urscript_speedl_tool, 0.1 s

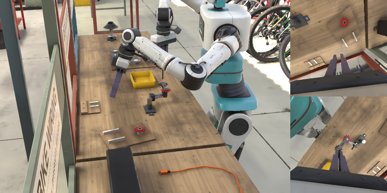R 76 628 1696, 0 100 0, -76 0 -65, 4. L -150 635 1400, -33 94 -8, -3 -10 -99, 16. Base. Camera 799, -1 42 91, 100 2 0

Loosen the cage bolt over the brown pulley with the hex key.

speedl(in_tool([-0.001, 0.003, 0.006, 0.00, 0.00, 0.00]), a=5) # right
rq_move(254) # right
speedl(in_tool([0.000, 0.000, 0.000, 0.00, 0.00, 0.00]), a=5) # left
rq_move(223) # left
set_base([0.000, 0.000, 0.00])
